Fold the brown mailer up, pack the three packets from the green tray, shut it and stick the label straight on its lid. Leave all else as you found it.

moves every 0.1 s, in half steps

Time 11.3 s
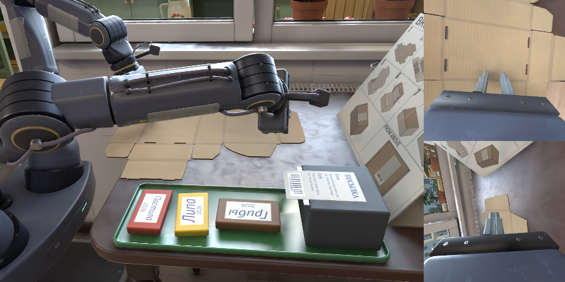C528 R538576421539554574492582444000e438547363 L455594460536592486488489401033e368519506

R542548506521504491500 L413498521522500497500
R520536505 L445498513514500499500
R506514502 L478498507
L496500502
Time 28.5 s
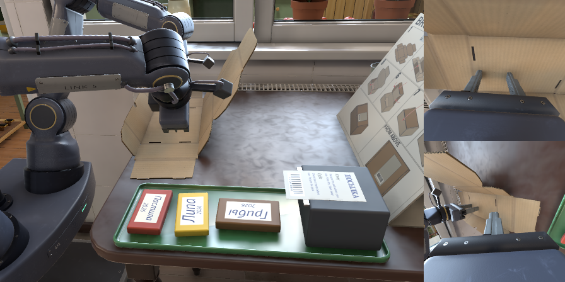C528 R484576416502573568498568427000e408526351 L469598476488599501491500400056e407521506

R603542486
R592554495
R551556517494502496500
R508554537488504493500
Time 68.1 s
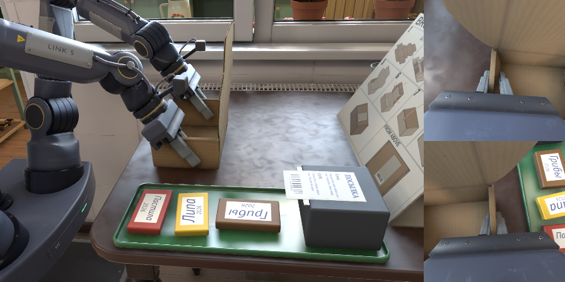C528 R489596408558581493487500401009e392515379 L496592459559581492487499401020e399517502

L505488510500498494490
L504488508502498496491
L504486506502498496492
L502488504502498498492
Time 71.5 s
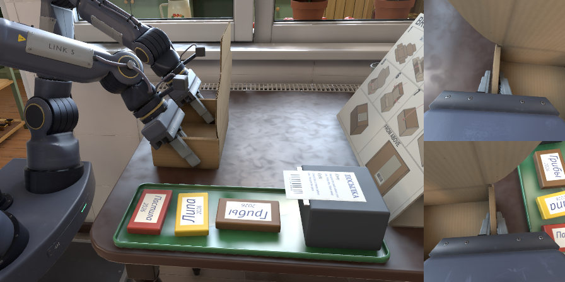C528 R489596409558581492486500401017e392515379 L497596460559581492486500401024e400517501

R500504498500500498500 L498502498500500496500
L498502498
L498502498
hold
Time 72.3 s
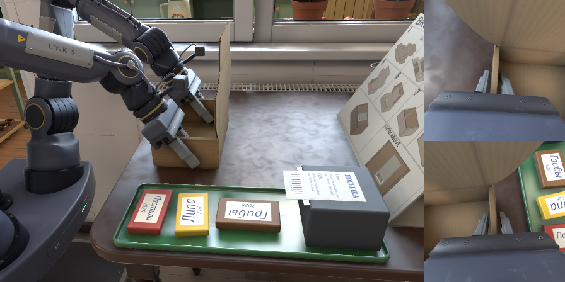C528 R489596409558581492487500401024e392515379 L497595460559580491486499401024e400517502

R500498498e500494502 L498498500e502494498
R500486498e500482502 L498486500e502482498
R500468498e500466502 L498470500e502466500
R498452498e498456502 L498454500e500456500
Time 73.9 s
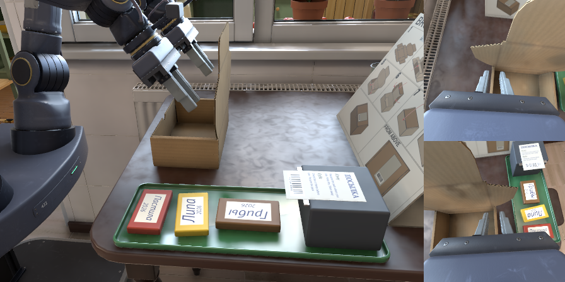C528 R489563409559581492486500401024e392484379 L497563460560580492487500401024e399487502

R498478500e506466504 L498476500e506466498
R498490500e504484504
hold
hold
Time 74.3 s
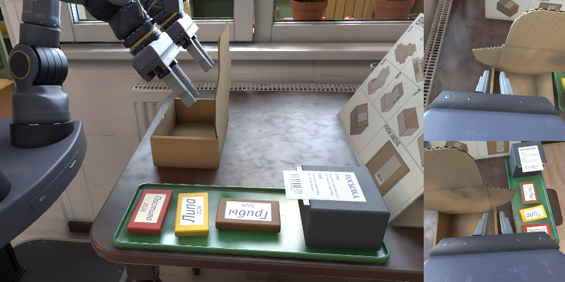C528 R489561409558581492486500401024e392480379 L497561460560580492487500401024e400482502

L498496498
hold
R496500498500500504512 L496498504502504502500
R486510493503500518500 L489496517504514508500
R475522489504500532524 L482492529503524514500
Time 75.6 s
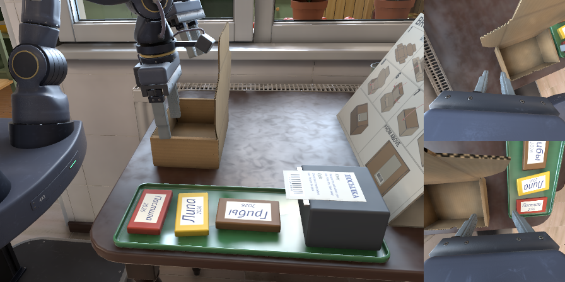C528 R477573402505600499487500401080e406485374 L489557475528592474442495419027e398483505

R505506416501500512500 L500494506496536506500
R520502401 L502494504496536504500
R541498410 L504494504496536502500
R564498428 L504494504496534502500
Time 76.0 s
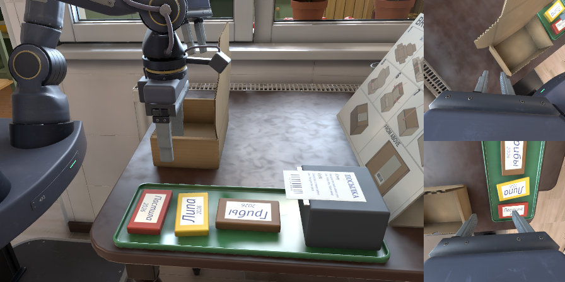C528 R481574384499600500487500401080e409487368 L489556476518592466423491436027e403484506

R587500445 L506494504494536502500
R597502457 L504494502494536502500
R598506460 L504494504494536502500
R593518457 L502494504496532502500
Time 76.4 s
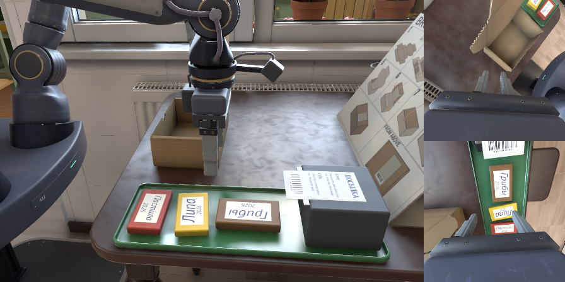C528 R500574374499600500487500401080e424497368 L491555477507591459410488458027e410486506

R571546450 L502496502498518502500
R547562451500502498500
R522544467 L496496498500500500500
R507518488
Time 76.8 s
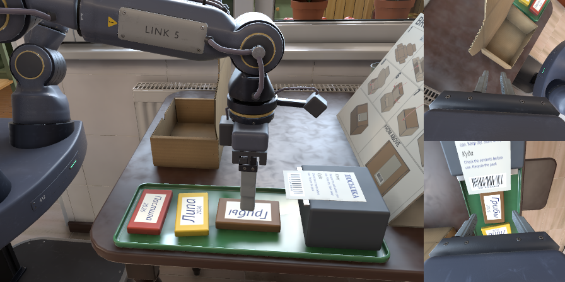C528 R511584365499600500486500401080e435508366 L491555477502590457407486466027e412487506

hold
hold
hold
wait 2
R496498500 L498500502
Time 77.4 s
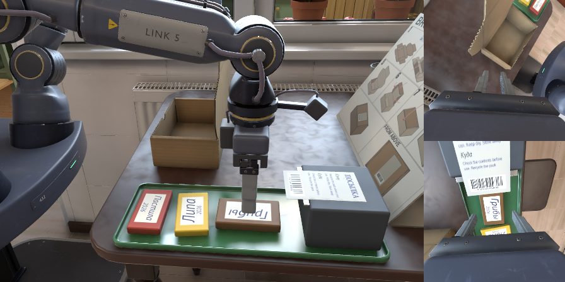C528 R511584366500600500486500401080e435508366 L491555477503590457407486466027e412487506

hold
R496496500
hold
hold
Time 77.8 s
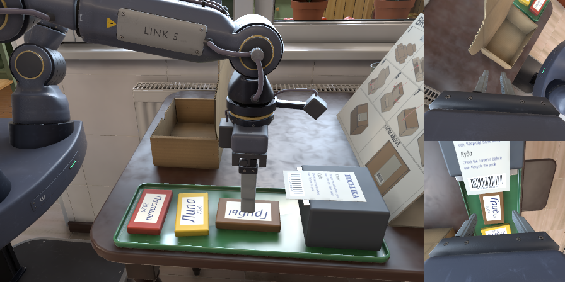C528 R511584366500600500486500401080e434507366 L491555477503590457407486466027e412487506

R498524502
R498548504
R498554504
R500540502
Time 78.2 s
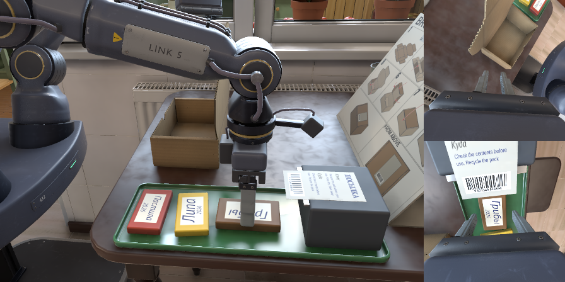C528 R511592366499600500486500401080e436509366 L491555477503590457407486466027e412487506

R498534500
R498530498
R498520498
hold
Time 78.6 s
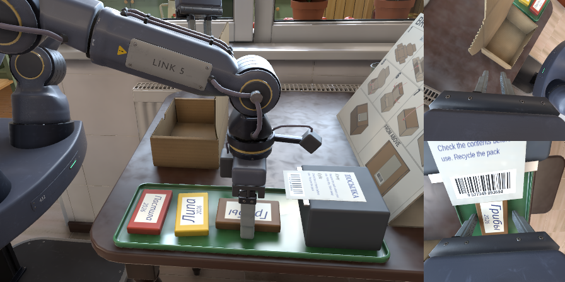C528 R511598366500600500486500401080e437511366 L491555477503590457407486466027e412487506

hold
R498498500500498500492
hold
R498498500500500500500
hold
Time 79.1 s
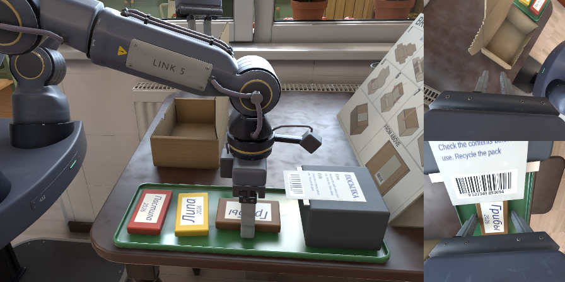C528 R511598366500600500487500401072e437511366 L491555477503590457407486466027e412487506

R498498500500500500492
hold
R498498500500500500492
hold
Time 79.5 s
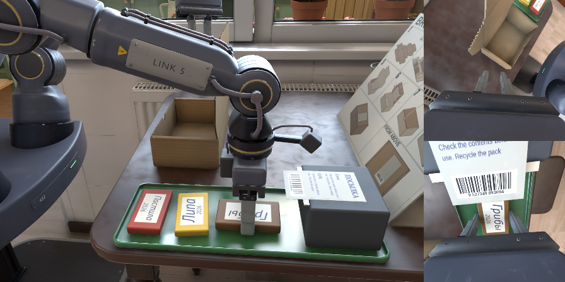C528 R511598366499600500487500401064e437511366 L491555477503590457407486466027e412487506

R498498500500500500492
hold
hold
R496460502500498500500
R494422504500494500500
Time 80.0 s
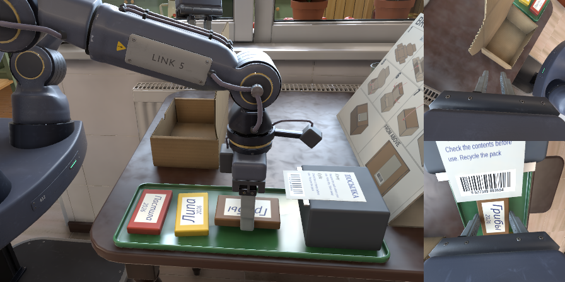C528 R511593367499600500488500401063e437510366 L491555477502590457407486466027e412487506

R487414511500480498500
R481436515500470500500
R477448519500462500500
R475450521500462500500
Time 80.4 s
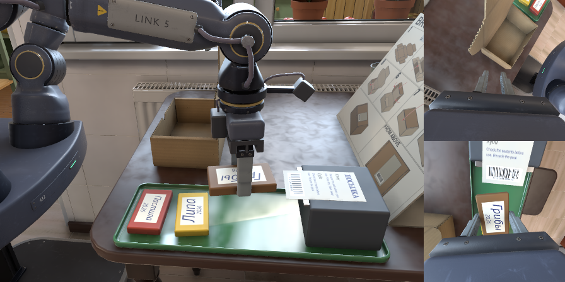C528 R507580370500600500510500400063e431504366 L491555477502590457407486466027e412487506

R469456520500462500500
R463464522500462500500
R453478521500462500500
R441490521500462500500
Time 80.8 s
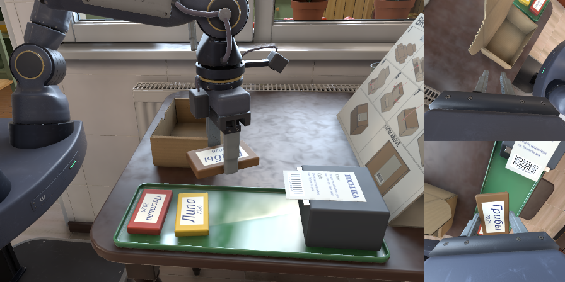C528 R499574374500600500536500407063e424498365 L491555477502590457407486466027e412487506

R435496522500462500500
R435498522500462500500
R435498522500462502500
R435498522500462502500
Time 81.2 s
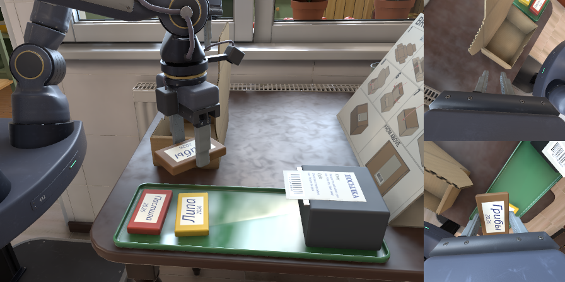C528 R486574379500600500560500420063e414491362 L491555477502590457407486466027e412487506

R440498529500462500500
R448498537502462500500
R465498550502464500500
R478498563500462502500
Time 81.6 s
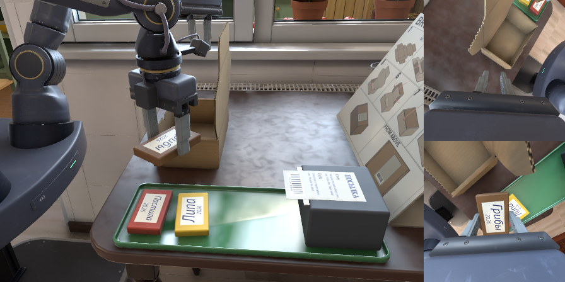C528 R477573388500600500579500439063e408488361 L491555477503590457407486466027e412487506

R486500571500462502500
R488500573500464500500
R494500578500466498500
R501500584500468500500
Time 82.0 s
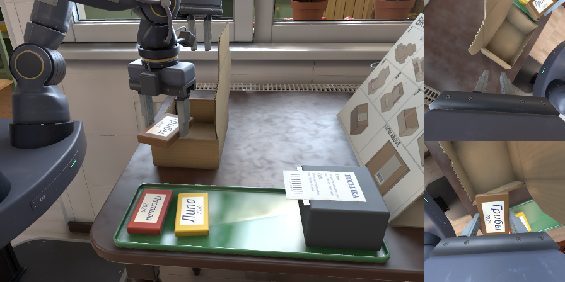C528 R475574403500600500592500461063e410488366 L491555477503590457407486466027e412487506

R515502595502472500500
R524504602502476500500
R526504606500478500500
R526506604500478498500
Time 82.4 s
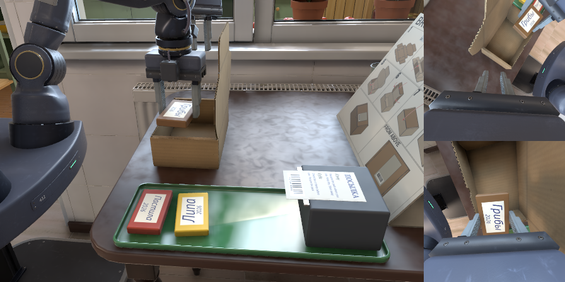C528 R480575424499600499597501477063e420493377 L491555477503590457407486466027e412487506

R519524585500482498500
R515546561502488498500
R508576533502494500500
R503590510
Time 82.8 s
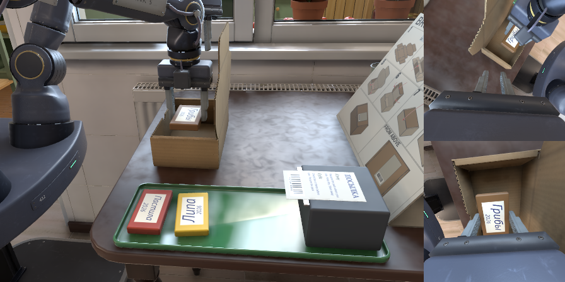C528 R483586435499600500599501485063e427500386 L491555478503590457407486466027e412487506

R498574498
R496544498
R498524498
R498520498500500498510
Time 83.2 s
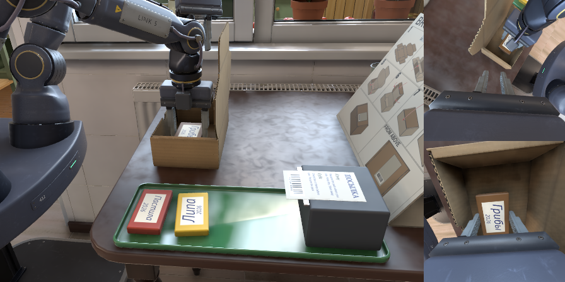C528 R483596435499600500599501485063e431503387 L491555478503590457407486466027e412487506

R498512498
hold
hold
hold
hold
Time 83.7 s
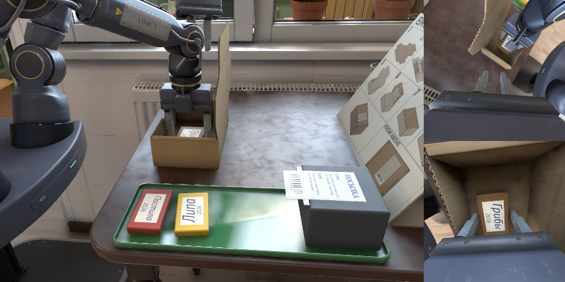C528 R483597435500600500599500485073e431503388 L491555478503590457407486466027e412487506

R498454498
R498412498
R498386498500500500500
R495400488500500502497
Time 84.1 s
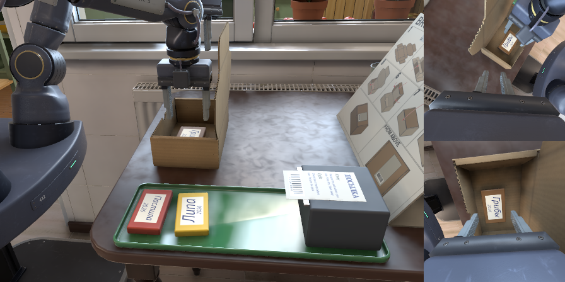C528 R483580435500600500599500485073e427499386 L491555478503590457407486466027e412487506

R487434453
R477472415500498500500
R470492392
R470494392500498500500
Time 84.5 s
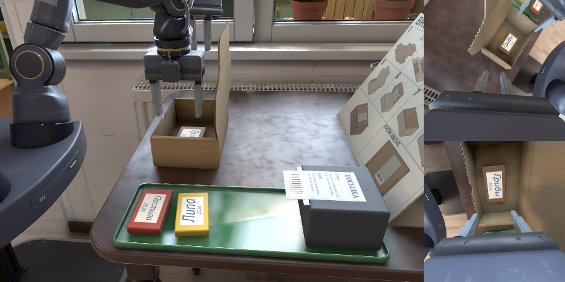C528 R479574418500600500599500486072e420493375 L491555477502590457407486466027e412487506

R472494392500498500492
R476494392500496500494
R490496391498496500500
R506498392498496500500
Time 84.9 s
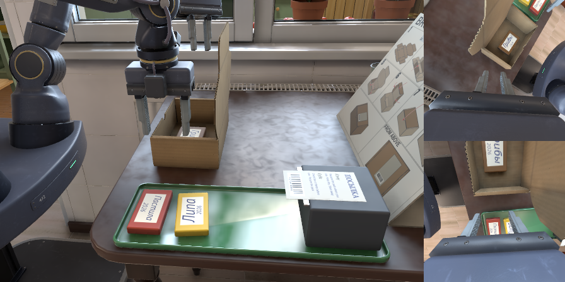C528 R476573396500600500599500488064e410489362 L491555477503590457407486466027e412487506

R520500397500494502500
R530500400500492502500
R549500411500490500500
R562508427500490500500
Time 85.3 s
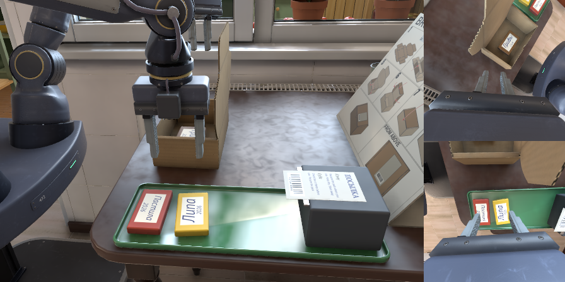C528 R484574377499600501600501495064e411491355 L491555477503590457407486466027e412487506

R546538438500488500500
R513566447498490500500
R494554466498494498500e508508492
R495526488
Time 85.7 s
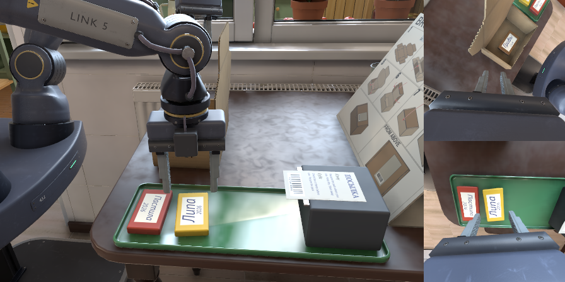C528 R487584368499600500600501500064e417496353 L491555477503590457407486466027e412487506

hold
hold
hold
R500524502
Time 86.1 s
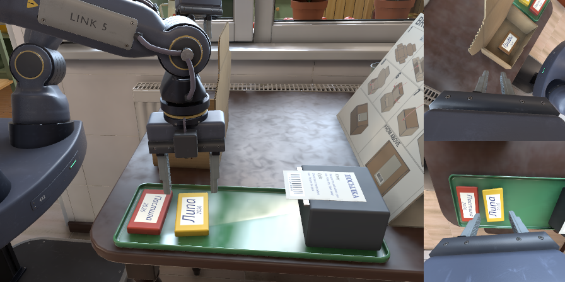C528 R488584368500600500600500500064e417495353 L491555477503590457407486466027e412487506

R502546502
R502548502
R500530500
R498522500
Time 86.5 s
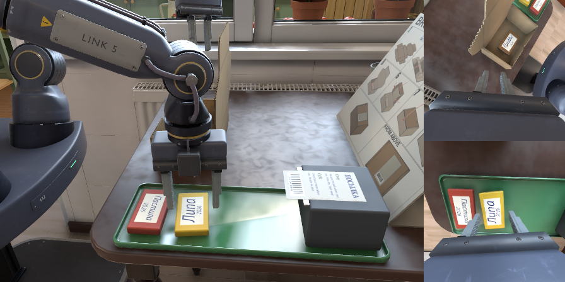C528 R488593369500600500600500500064e420498353 L491555477503590457407486466027e412487506

R498522500
R498522500
R498520500
hold
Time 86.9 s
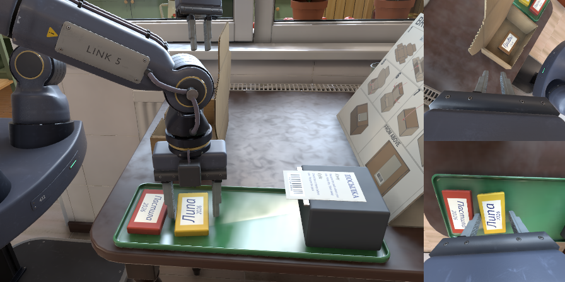C528 R488597369500600500600500500064e422499353 L491555477503590457407486466027e412487506

R498504500
hold
R498498500500498500492
R498498500
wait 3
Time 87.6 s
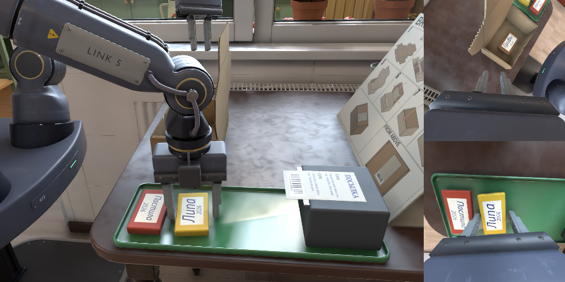C528 R488597369499600500600501501064e422499353 L491555477503590457407486466027e412487506

hold
hold
R498498500500500500492
hold
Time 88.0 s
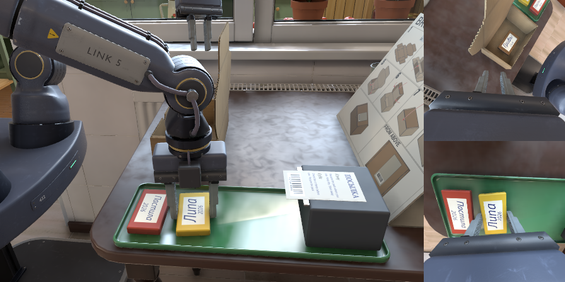C528 R488597369499600500600501501054e422499353 L491555477503590457407486466027e412487506

hold
hold
R498500500500500500492
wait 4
R500454502500502500500
R500410508
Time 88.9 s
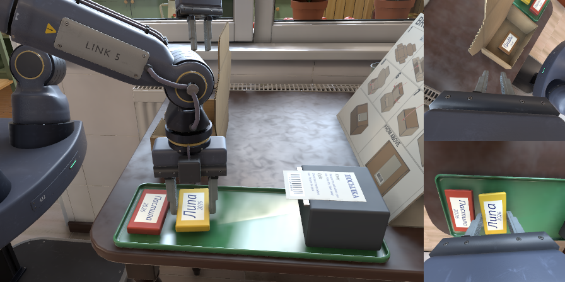C528 R488592369500600500600500500053e421499353 L491555477502590457407486466027e412487506

R503382522500504498500
R496394536500506500500
R469428550500510500500
R441468559500512500500
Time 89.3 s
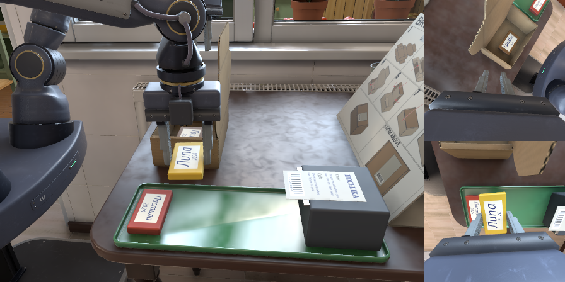C528 R485574377500600500600500495053e414493356 L491555477502590457407486466027e412487506

R436488576500512500500
R451496593502510502500
R468498606502508502500
R480500609500506500500
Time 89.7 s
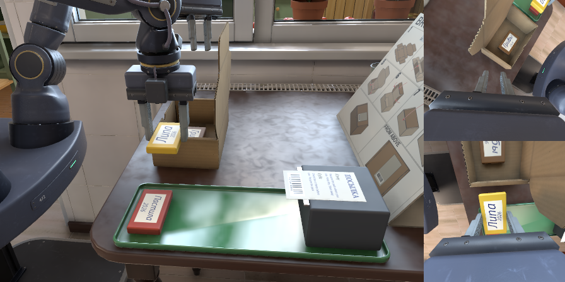C528 R476573396499600500599501488053e410489361 L491555477503590457407486466027e412487506

R498500612
R514504613500502500500
R526504610
R528504612502504500500
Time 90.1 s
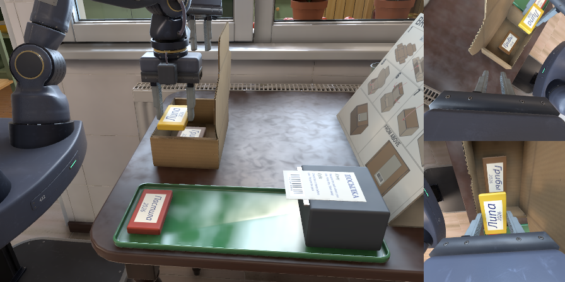C528 R479574419499600499599501487053e418492373 L491555477503590457407486466027e412487506

R526508606
R525518596
R515554561
R505584522
